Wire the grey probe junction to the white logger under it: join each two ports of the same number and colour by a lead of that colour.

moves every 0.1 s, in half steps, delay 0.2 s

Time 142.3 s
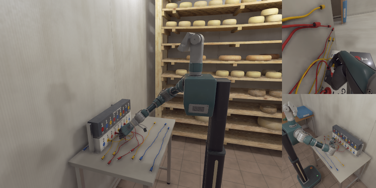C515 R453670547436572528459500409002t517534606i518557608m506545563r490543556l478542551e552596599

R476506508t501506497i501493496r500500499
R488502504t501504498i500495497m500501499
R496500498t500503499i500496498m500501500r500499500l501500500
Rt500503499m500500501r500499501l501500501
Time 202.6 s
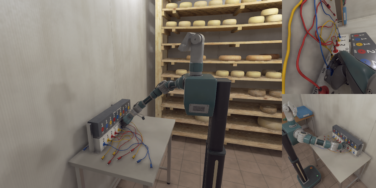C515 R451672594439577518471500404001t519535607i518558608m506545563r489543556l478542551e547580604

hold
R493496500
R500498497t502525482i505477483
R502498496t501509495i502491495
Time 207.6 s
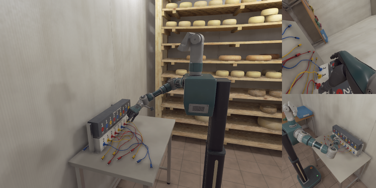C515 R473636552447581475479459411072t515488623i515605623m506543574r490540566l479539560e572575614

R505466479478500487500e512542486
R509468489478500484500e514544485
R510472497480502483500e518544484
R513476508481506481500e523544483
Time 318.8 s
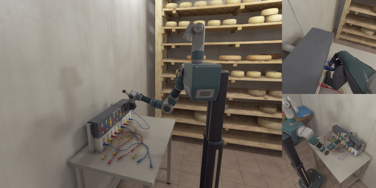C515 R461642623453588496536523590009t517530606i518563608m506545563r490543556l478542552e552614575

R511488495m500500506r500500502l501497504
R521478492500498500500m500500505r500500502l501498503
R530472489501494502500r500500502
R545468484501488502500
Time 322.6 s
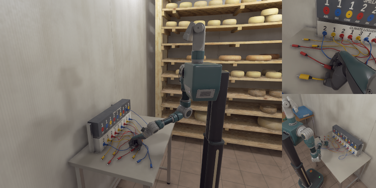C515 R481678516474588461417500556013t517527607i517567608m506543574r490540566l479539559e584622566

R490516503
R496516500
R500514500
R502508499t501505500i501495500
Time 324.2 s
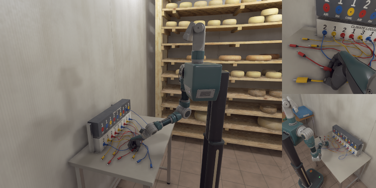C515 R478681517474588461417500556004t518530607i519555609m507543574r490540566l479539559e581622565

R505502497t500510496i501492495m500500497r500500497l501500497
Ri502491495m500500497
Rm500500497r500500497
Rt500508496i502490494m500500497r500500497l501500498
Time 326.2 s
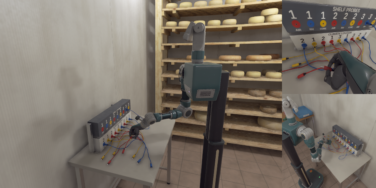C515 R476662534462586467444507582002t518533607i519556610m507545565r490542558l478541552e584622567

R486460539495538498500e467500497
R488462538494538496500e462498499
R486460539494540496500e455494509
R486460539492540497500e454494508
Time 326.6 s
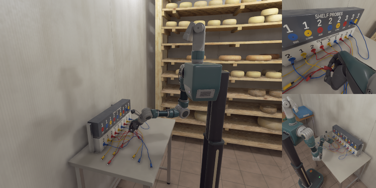C515 R473655543455586474469512594002t518533607i519556610m507545565r490542558l478541553e579622566

R485460537493538499500e457496495
R485462537495538498500e456496489
R482464536494538496500e447490498
R477472534494538496500e444488495
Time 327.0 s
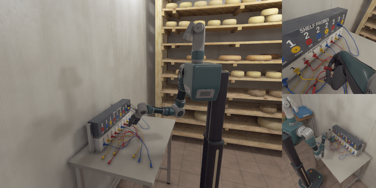C515 R469647552451585483497518598002t518533607i519556610m507545565r490542558l478541553e570621567

R466482531495536498500e443490482
R460494523495530498500e446490474
R457502517495522498500e449486479
R462506513497514499500
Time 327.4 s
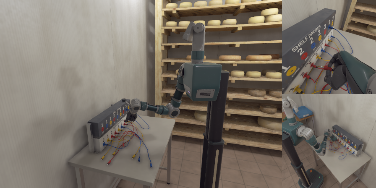C515 R463642559449586492523522595002t518533607i519556610m507545565r490542558l478541553e559619565

R471504510
R485502505
R496500500
hold
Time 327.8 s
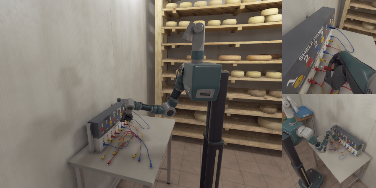C515 R455643562449586495531524592002t518533607i519556610m507545565r490542558l478541553e550617561

R501498497
hold
hold
hold
hold
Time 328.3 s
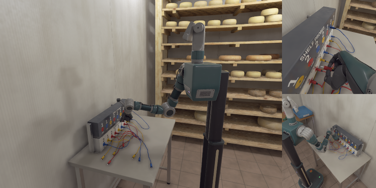C515 R455643562449586495531524592002t518533607i519556610m507545565r490542558l478541553e549616561

R494496501497504495500
R484494504495508487500
R476492506495508485500
R477494507495506487500
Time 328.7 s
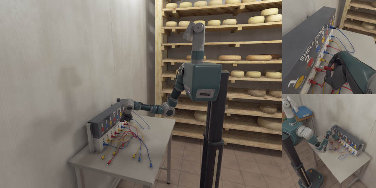C515 R454643562450587495532524592002t518533607i519556610m507545565r490542558l478541553e548616561

R480494506497504490500
R482494505499504494500
R486496503
R490498503
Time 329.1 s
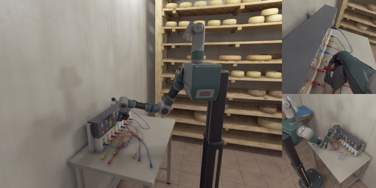C515 R449642564459591494539523589002t518533607i519556610m507545565r490542558l478541553e539612559

R494498501
R495498503
R496498502
R496498500
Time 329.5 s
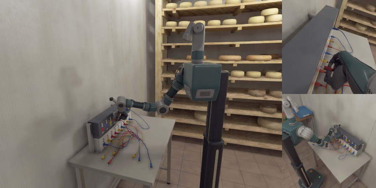C515 R447642565460591494540523589002t518533607i519556610m507545565r490542558l478541553e536610558

hold
hold
hold
Rt501508496i502489493m500499501r500499501
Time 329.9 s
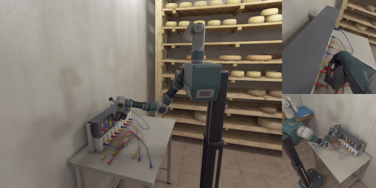C515 R446642565460591495540523589002t518533607i519556610m507545565r490542558l478541553e535609558

R500498500t502513493i503484490
Rt502518490i502481486m500500499r500500499
R496496497t503521487i501479484r500501498l501500499
R495498498m500501498
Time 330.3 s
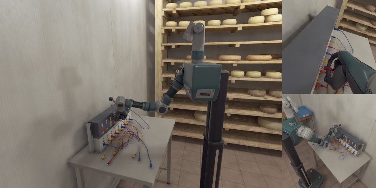C515 R446642565460591495540523589001t518534607i522555609m507544566r490542559l478541553e535609558

R493498499t504518489i504482488m500501498r500501498l500501498
R491498500t504521487i504480486
R487498502t504523484i505477482
R487498502t505526482i506475480
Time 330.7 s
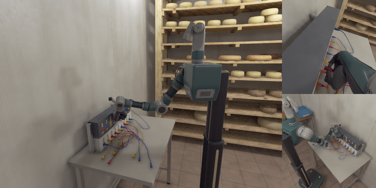C515 R445642565460591495540523589001t517534607i519555609m507545563r490543557l478541551e534609558

R487496502t506528479i507473477
R486496503t507530476i508471473
R484498504
R485498505
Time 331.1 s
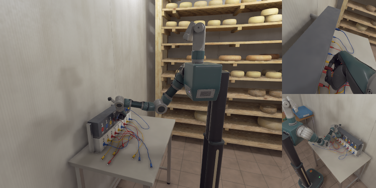C515 R444642565460591495540523589001t516535606i519555609m507545563r490543556l478542551e533608558

hold
Rt507528478
hold
hold
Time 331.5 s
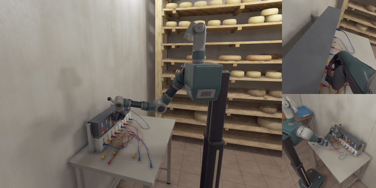C515 R442642565460591494540523589000t516536606i518557608m507545563r490543556l478542551e532607558

hold
R489496501
R485494501
R483494502
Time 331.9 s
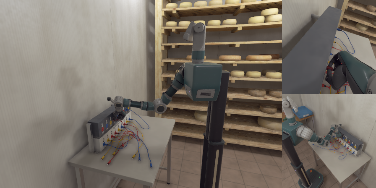C515 R442642566460591494540523589000t515536606i518557608m507545563r490543556l478542551e532607558

R485496501
R494496501
R502498499t506522485i506474481
R502498499t502508495i502490495
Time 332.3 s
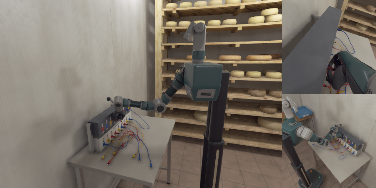C515 R441642566460592495540523589000t514537605i518557608m507545563r490543556l478542551e531606557

R502498499t499500500i500500501
Rt500499500i500501500
Rt500498500i500502500
Ri500502499
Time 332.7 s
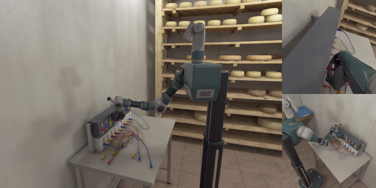C515 R442642566460591495540523589001t514536606i518558609m507545563r490543556l478542551e532607558

Rt501495500i499505499m500499502r500499501l500499501
Rt502495501m500499505r500499502l501497503
Rt503497500i500503499m500500506r500498506l501497505
Ri500500499m500500506r500499504l501498506
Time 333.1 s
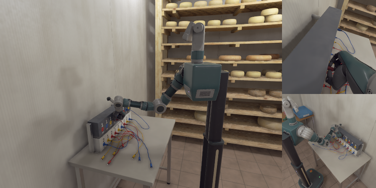C515 R441642566460591495540523589005t514533606i518561608m507545563r490543556l478542551e532607558

R504498498t502497500i500503500m500500506r500497504
R507494496m500499505r500498503l501500503
R511488495r500499503
R518478491500498500500l500500502
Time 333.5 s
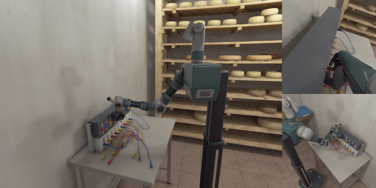C515 R442642566460591495540523589010t517530606i518564608m507544571r490540561l478539557e532607558

R526472489500494500500r500500502e514508513
R534472487503484501500r500501502l500500501
R543476487504476500500
R548480484504468500500
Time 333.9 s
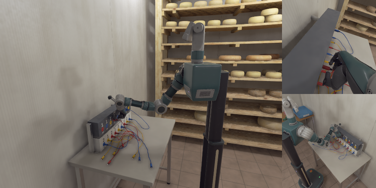C515 R445638564460591494538523589013t517527606i518567608m507544574r490539564l478539559e534608559

R549484482505462502500
R545488477505460502500
R537492472507460501500
R525498465506462499500
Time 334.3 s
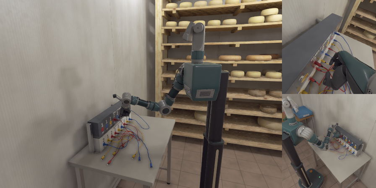C515 R454634562461591488518520596013t517527606i518567608m507544574r490540566l478539560e544613565

R514504457504462500500e519502524
R506508450505460502500
R503510449505460502500
R503510449505462502500
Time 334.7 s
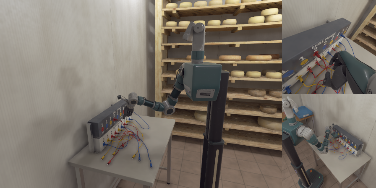C515 R460633555465592481490516598013t517527606i518567608m507544574r490540566l478539560e551615570

R503508449505462502500
R504508446507460501500
R503510449506460499500
R503516458504460500500
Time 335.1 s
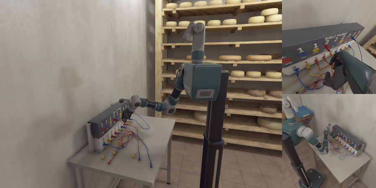C515 R460636544470592476463512592013t517527606i518567608m507544574r490540566l478539560e553615572

R502522465505462502500e506494529
R502532477505462502500
R501540488505460502500
R501546493504460500500
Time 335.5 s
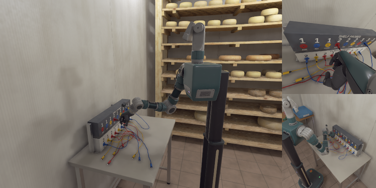C515 R461639535477593473438508578013t517527606i518567608m507544574r490540566l478539560e554615576

R502546495504462500500
R499546494505462502500
R500546496505460502500
R501548493505460502500
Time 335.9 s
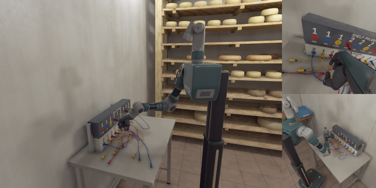C515 R461648533485595471418505557013t517527606i518567608m507544574r490540566l478539560e556613582

R500546496505462502500
R500546496505462502500e487480527
R500546496505462502500
R500546496505462502500
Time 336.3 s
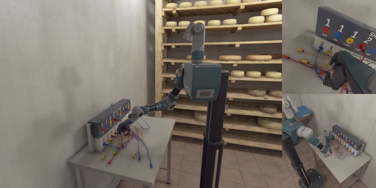C515 R461659532492596472405502532013t517527606i518567608m507544574r490540566l478539560e556610588

R502544495504460500500
R501542497504462500500
R499538498505466502500
R501528497503474501500
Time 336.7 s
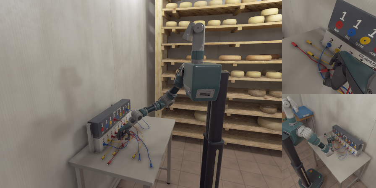C515 R461669531500597475400501504013t517527606i518567608m507544574r490540566l478539560e552606592

R502516499503484501500
R502508499503492501500
hold
hold
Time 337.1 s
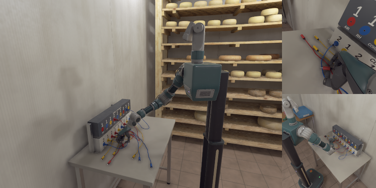C515 R460675531504597477401500484013t517527606i518567608m507544574r490540566l478539560e547603593

hold
hold
R501500497500496500500t500502500i500499499
R497502495503490501500t500503500i500497499r500500499l500500499
R495506496503488501500t500502500i500498500r500500501l501500500
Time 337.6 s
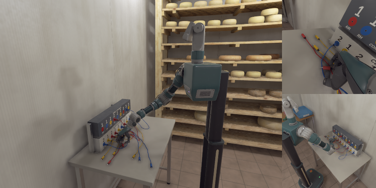C515 R460675531504598478401500483013t517527606i518567608m507544574r490540566l478539560e547603593

R495510496503490501500i500499500r500500501
R498514496503494501500t500503499i500497499m500500499r500500499l500500499
R501514497t500501500i500500501m500500501r500500499l500501500
R504512498t500501499i500497499m499500500
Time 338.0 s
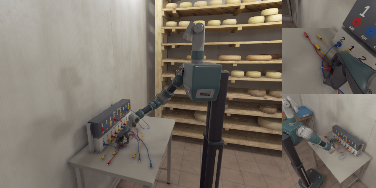C515 R459677531505598480403500476010t517529606i518565607m507544574r490540566l479539559e544602593

R504508498t500500501i500499501m500500501r500500501l500500501
Rt500501500i500498499
Rt500500501i500500501
Rt500502500i500498500
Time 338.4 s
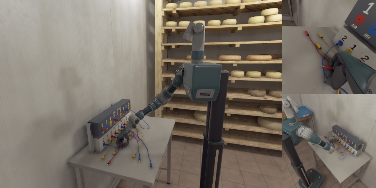C515 R459680531505598481403500475007t517531606i518563608m506544574r490540566l479539560e544602592

Rt500504500i500496500
Ri501495500
Rt500503500i501495500
Rt500502500i500500501
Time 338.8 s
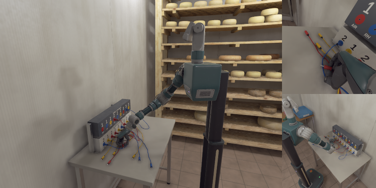C515 R459680531505598481403500475003t517534606i518560608m507544574r490540566l478539560e544602592

Rt500501499i500497499r500500499
Rt501504497i501494496m500500497r500500497l501500497
Rt501507496i502491495
Rm500500497r500500497
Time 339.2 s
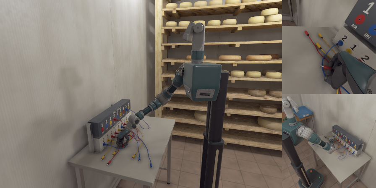C515 R459680531505598481403500475001t517535606i518559608m507544574r490540566l478539560e544602592

Rm500500497r500500497l501500497
Rm500500497r500500497
Ri501492496m500500497r500500497
Rm500500497r500500497l500500498
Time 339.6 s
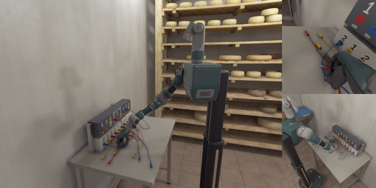C515 R459680531505598481403500475000t518535606i519557608m507544570r490540562l479539556e544602592

R502498499
R504492503m500500497r500501498l500501498
R506482508
R508468516500504500500m500500497r500501498
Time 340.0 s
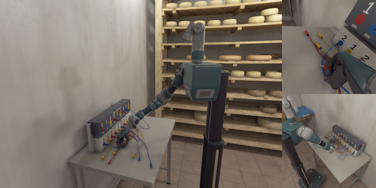C515 R459680531505598481403500475000t518535606i519557608m507544566r490540559l479539553e544602592

R510456520497508499500t501508496m500501498r499501499l500501499
R509442518496518500500
R508434516496526500500e525492528
R507428514494532501500r500501499l500501499
